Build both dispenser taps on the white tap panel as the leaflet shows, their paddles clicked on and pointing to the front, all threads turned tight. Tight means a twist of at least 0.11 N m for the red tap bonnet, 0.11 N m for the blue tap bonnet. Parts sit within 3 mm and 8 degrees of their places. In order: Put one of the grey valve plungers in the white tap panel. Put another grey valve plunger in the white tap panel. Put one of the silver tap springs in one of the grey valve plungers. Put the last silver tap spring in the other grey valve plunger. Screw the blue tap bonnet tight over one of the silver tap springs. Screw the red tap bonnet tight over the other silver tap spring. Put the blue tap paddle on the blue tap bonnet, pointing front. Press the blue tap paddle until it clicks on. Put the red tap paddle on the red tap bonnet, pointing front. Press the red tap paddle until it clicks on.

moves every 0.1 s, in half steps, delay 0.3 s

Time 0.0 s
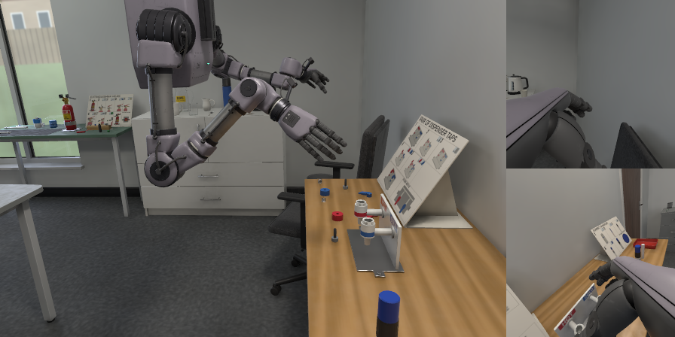C517 R547558489571567521526502404096t515488623i526605624m505606625r484606622l460602603e438571491 L580542687572570506480528406096t515512623i526395624m505394625r484394622l460398603e464515690

hold
Lm500502500
Lm500519499r501511501l500502501
Lm500544485r504542494l505524507
Lm500556462r505564467l511553495
Li500501500m500543456r504553447l512561468
Lm500520467r501525456l508541453
Lm500505486r500504477l502513464
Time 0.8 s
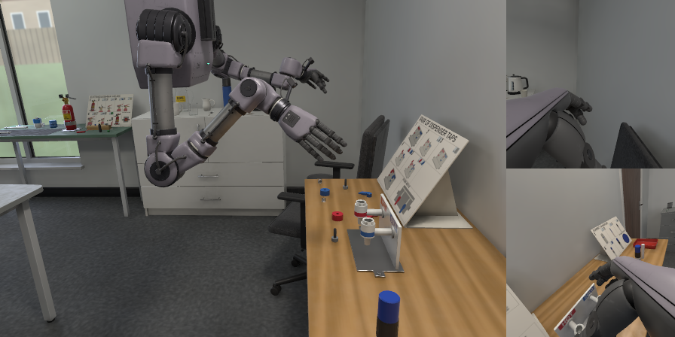C517 R547558489571567521526502404096t515488623i526605624m505606625r484606622l460602603e438571491 L580542687572570506480528406087t515512623i526395624m505426619r486421621l463411608e464515690

Li500499500m500501493r500501493l499499484
Li500501500m500500495r500500495l500499494
Lt500497501i499508501l500500496
Lt500493501i499512501
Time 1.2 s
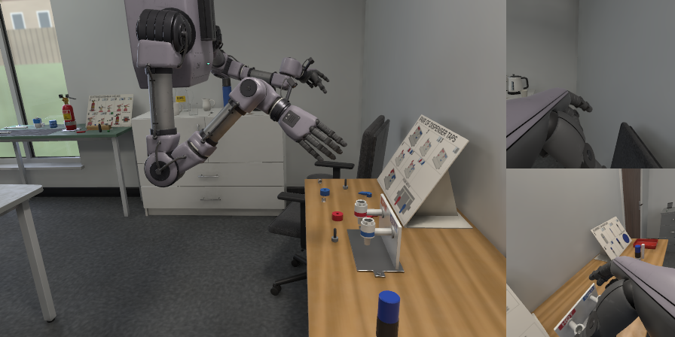C517 R547558489571567521526502404096t515488623i526605624m505606625r484606622l460602603e438571491 L580542687572570506480528406071t515512623i526396625m505457579r489460571l473463564e464515690

Lt500490501i499512500l500500499
Lt500489500i499511500
Lt500489500i499511500
Lt500489500i499511500
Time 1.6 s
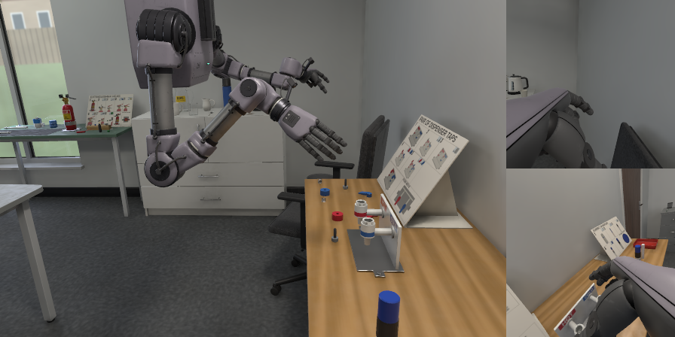C517 R547558489571567521526502404096t515488623i526605624m505606625r484606622l460602603e438571491 L580542687572570506480528406062t515508624i525405626m505457574r489460567l473463560e464515690

Lt500489500i499511500
Lt500489500i499511500
Lt500489500i499511500
Lt500490500i499511500
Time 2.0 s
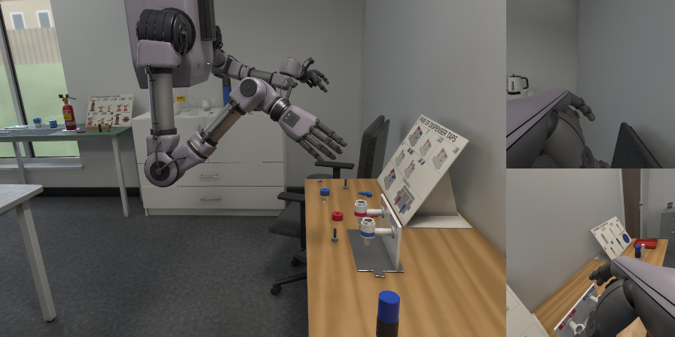C517 R547558489571567521526502404096t515488623i526605624m505606625r484606622l460602603e438571491 L580542687572570506480528406041t515494624i524419625m505457574r489460567l473463560e464515690

Lt500492500i500505500
Lt500492500i500505500
Li500501500
Lt500492498i499512497m500500499r500499498l500500499
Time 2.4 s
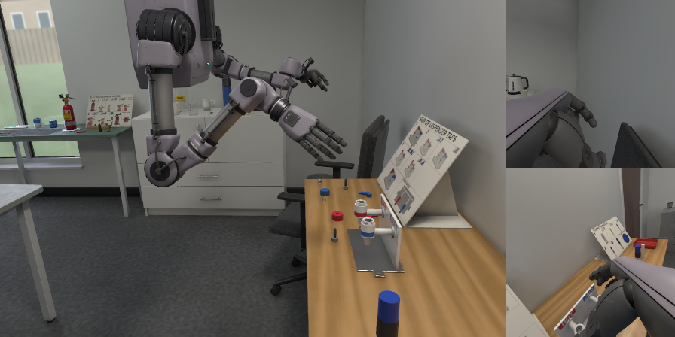C517 R547558489571567521526502404096t515488623i526605624m505606625r484606622l460602603e438571491 L580542687572570506480528406022t515482624i522432626m505457574r489460567l473463560e464515690

Lt500501500i500501500m500500501r500500499l500499500
Lt500498500
Lt500497500i500501500m500500501
Lt502483496i499516495m500500497r500500498l500500498
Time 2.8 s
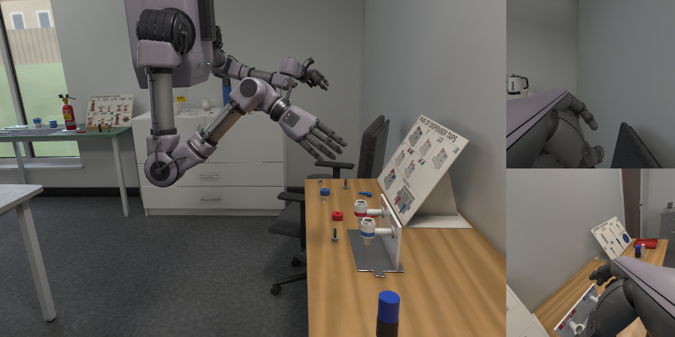C517 R547558489571567521526502404096t515488623i526605624m505606625r484606622l460602603e438571491 L580542687572570506480528406010t515473624i522439624m505457574r489460566l473463559e464515690

Lt500499500i500499500m500500499r500500501l500501500
Lt499502501r500500501
hold
Lm500500501
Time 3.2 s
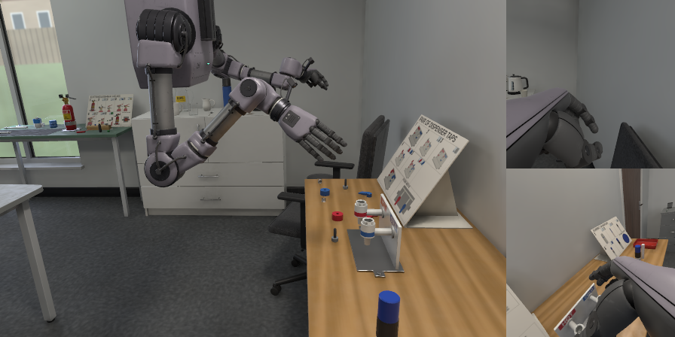C517 R547558489571567521526502404096t515488623i526605624m505606625r484606622l460602603e438571491 L580542687572570506480528406000t516466622i521446623m505457573r489460565l473462559e464515690

hold
hold
L499502502
L493516512506500506500
L476550539517498519500
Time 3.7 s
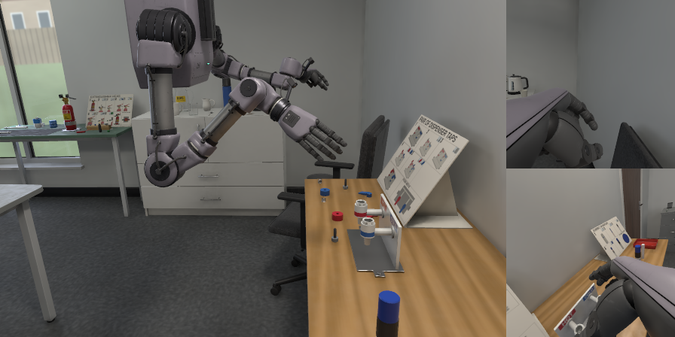C517 R547558489571567521526502404096t515488623i526605624m505606625r484606622l460602603e438571491 L580542687572570506480528406010t515471624i522436625m505457574r489460566l473463560e464515690

L447596571533494536500
L410638601547494556500
L368666619556496572500
L330666626558498585500
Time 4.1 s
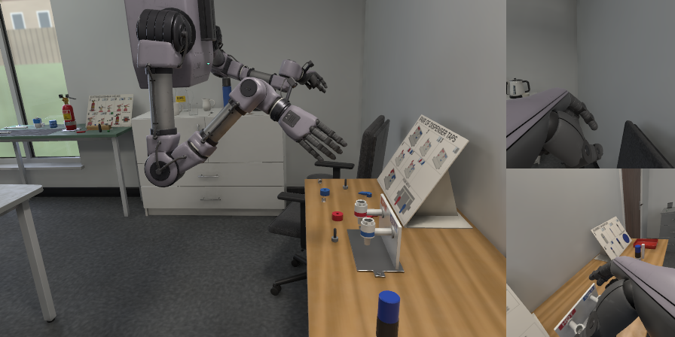C517 R547558489571567521526502404096t515488623i526605624m505606625r484606622l460602603e438571491 L578547692567573510479532408010t515472624i522436625m505457574r489460566l473463560e463514690

L302656619556498593500
L295630599549500593500
L312596577539502583500
L352562553527502563500
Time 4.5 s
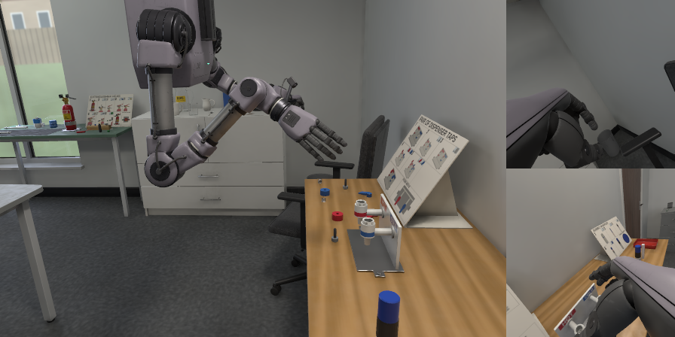C517 R547558489571567521526502404096t515488623i526605624m505606625r484606622l460602603e438571491 L549581718523586545459551424010t515472624i522436625m505457574r489460566l473463560e450525685

L411532529514500537500
L467510509505500516500
L499500502
hold
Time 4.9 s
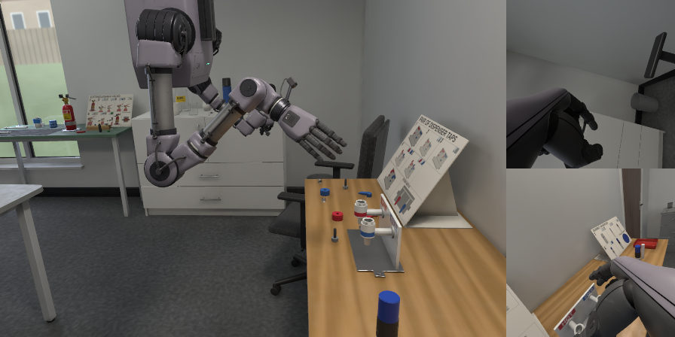C517 R547558489571567521526502404096t515488623i526605624m505606625r484606622l460602603e438571491 L507603737476567570430538440010t515472624i522436625m505457574r489460566l473463560e436530680

hold
hold
B500497494
B499492484
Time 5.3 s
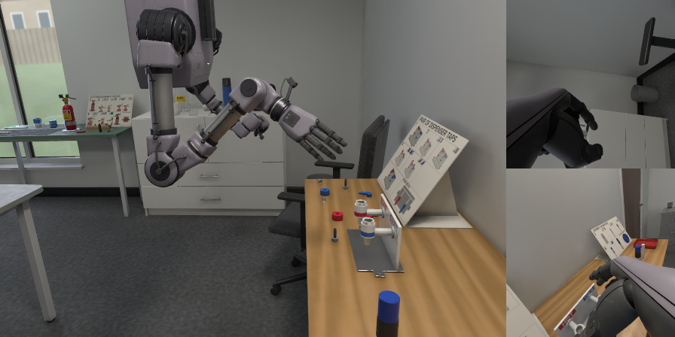C517 R547558489571567521526502404096t515488623i526605624m505606625r484606622l460602603e438571491 L502604738471563572427534441010t515472624i522436625m505457574r489460566l473463560e434530679

B498486473
B498480463
B497474453
B496470445
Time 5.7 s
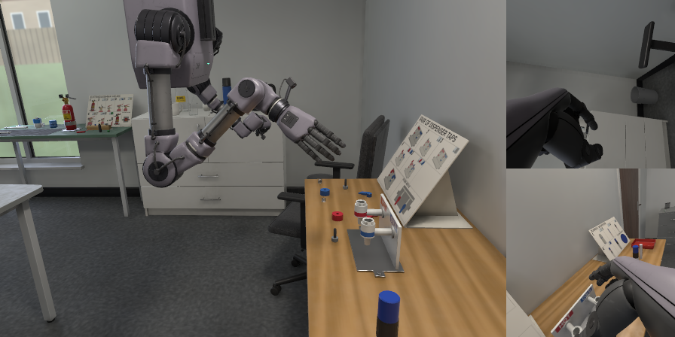C517 R545558485572567520524503403096t515488623i526605624m505606625r484606622l460602603e436571489 L506604736473564572426534442010t515472624i522436625m505457574r489460566l473463560e437530678

B495467438
B494464432
B494461427
B494460425
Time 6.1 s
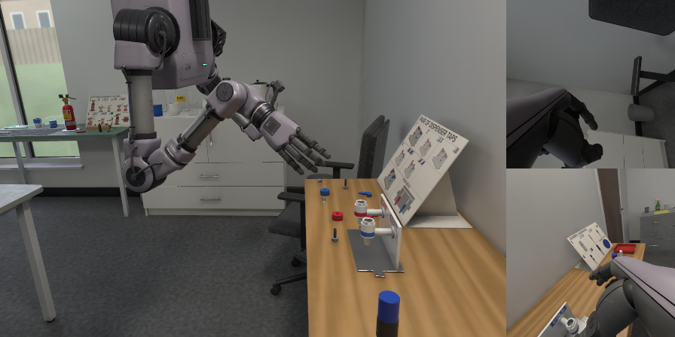C517 R532558461574567509510502401096t515488623i526605624m505606625r484606622l460602603e424571480 L528604714483564575419534453010t515472624i522436625m505457574r489460566l473463560e451530667

L498500499 B494459423
B493459421
B493461425
B494462429
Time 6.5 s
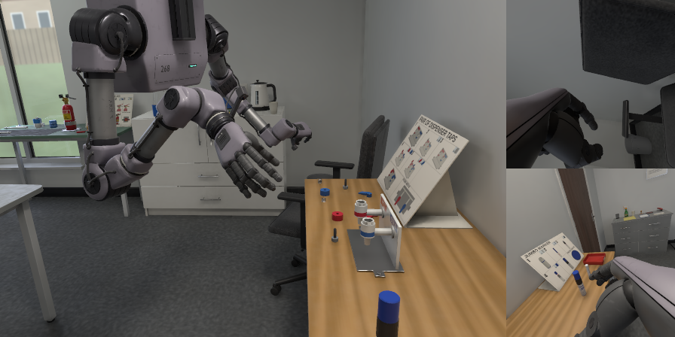C517 R504558427574567493489502401096t515488623i526605624m505606625r484606622l460602603e403571469 L555604675500564577410534472010t515472624i522436625m505457574r489460566l473463560e470530646

B495465434
B495468440
B496472448
B497477457
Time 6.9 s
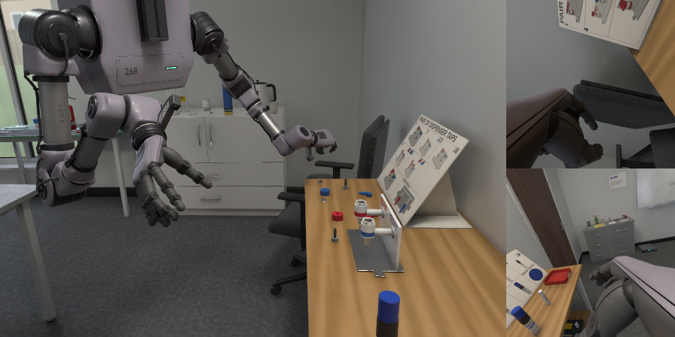C517 R466558398571567476466503406096t515488623i526605624m505606625r484606622l460602603e378571463 L574604628518563575406534494010t515472624i522436625m505457574r489460566l473463560e485530619

B498483467
B499488477
B500494488
hold
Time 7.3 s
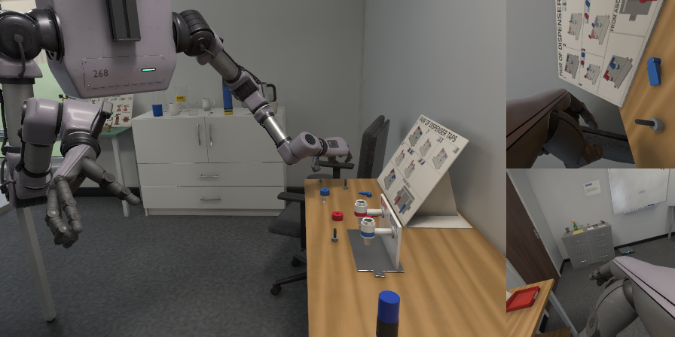C517 R436558384566567465451502413096t515488623i526605624m505606625r484606622l460602603e360571462 L580604593530564571406534509010t515472624i522436625m505457574r489460566l473463560e491530599

hold
hold
hold
hold
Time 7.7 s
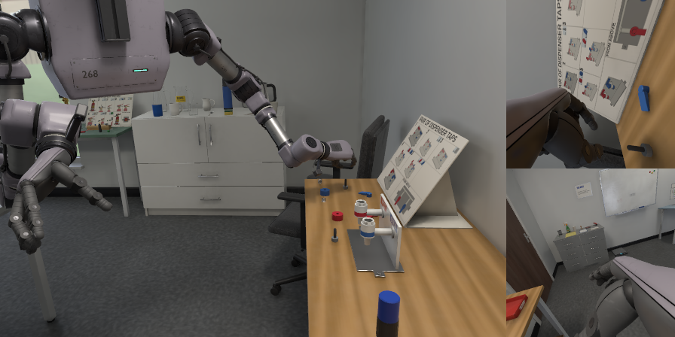C517 R428558381564567462447502415096t515488623i526605624m505606625r484606622l460602603e355571463 L581604583533564570407534513010t515472624i522436625m505457574r489460566l473463560e492530593

hold
hold
L495494493
L493490484
L490502485
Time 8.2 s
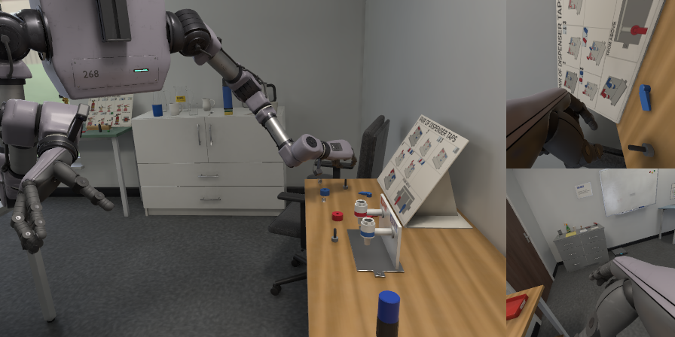C517 R428558381564567462447502415096t515488623i526605624m505606625r484606622l460602603e356571463 L581604583533564570407534513010t515472624i522436625m505457574r489460566l473463560e492530593

L491520488
L491542495
L496554500498502499500
L500546504
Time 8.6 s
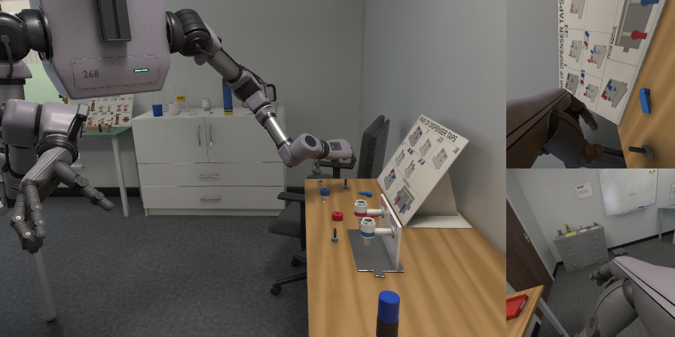C517 R429558381564567462447502415096t515488623i526605624m505606625r484606622l460602603e356571463 L580603581533564570407534513010t515472624i522436625m505457574r489460566l473463560e492530593

L503532511
L504516509
L501504503499500502500
hold
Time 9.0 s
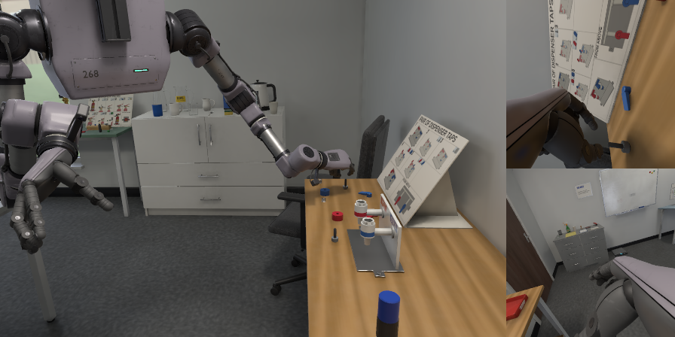C517 R428558381564567462447502415096t515488623i526605624m505606625r484606622l460602603e356571463 L579613581534564569407534514010t515472624i522436625m505457574r489460566l473463560e486541588

hold
L502508508
L506516515
L508518518
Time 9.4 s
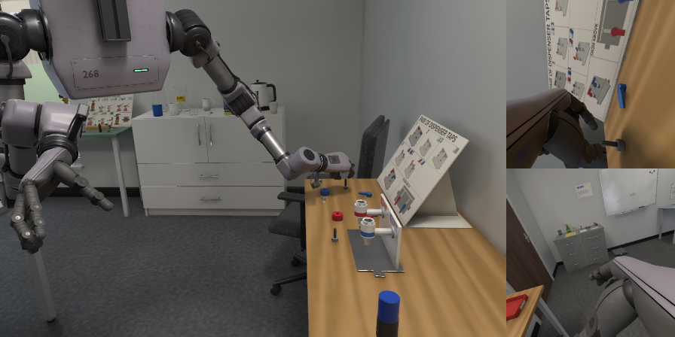C517 R428558381564567462447502415096t515488623i526605624m505606625r484606622l460602603e356571463 L579615582533564569407534514010t515472624i522436625m505457574r489460566l473463560e486542587

L508518518
L507518516
L506516515t500498500
L504510509t501495500i500503500
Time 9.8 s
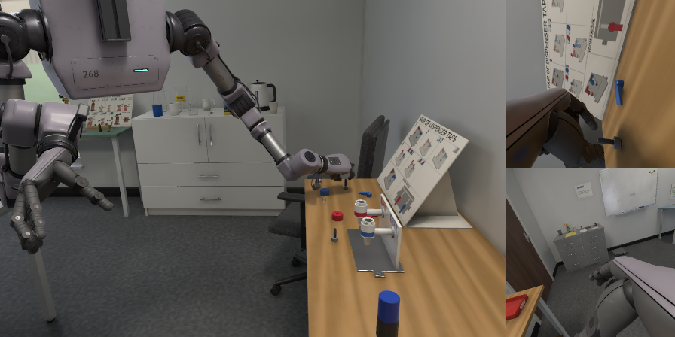C517 R428558381564567462447502415096t515488623i526605624m505606625r484606622l460602603e356571463 L580618584533564569407534513010t515472624i522436625m505457574r489460566l473463560e486543586

L503504504
L501502503t500496500i500503500
Lt500496500i500504500
Lt500496500
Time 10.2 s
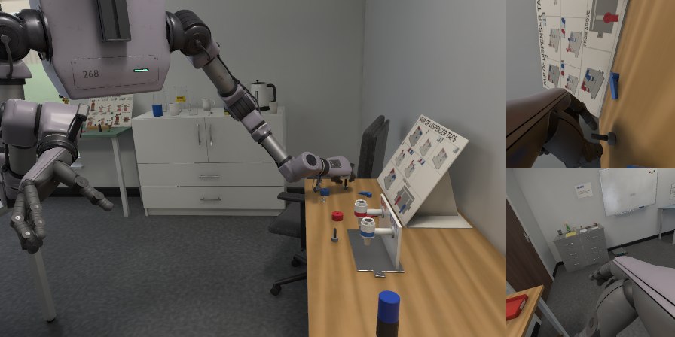C517 R428558381564567462447502415096t515488623i526605624m505606625r484606622l460602603e356571463 L582621587533564569407534514008t515470624i522436625m505457574r489460566l473463560e486545584

Lt500496500i500504500
Lt500496500i500504500
Lt500496500i500504500
Lt500499500i500501500
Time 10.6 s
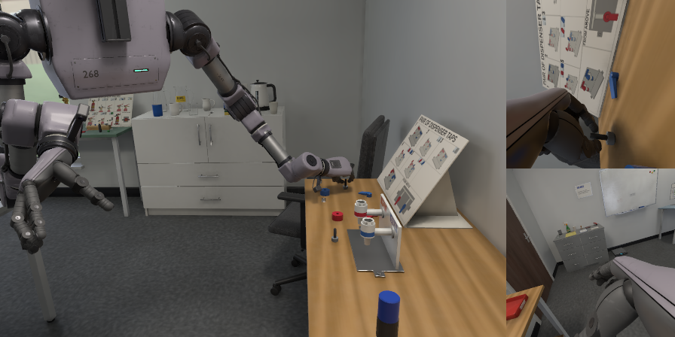C517 R428558381564567462447502415096t515488623i526605624m505606625r484606622l460602603e356571463 L582621588533564569407534514001t515465624i522441625m505457574r489460566l473463560e486545583

Lt500498499i500502499m500500499r500500499l500499499
L501498498m500500498r500499498l500499498
L500484496t501496499i500504499m500500497r500500497
L499464486r500500498l500500498
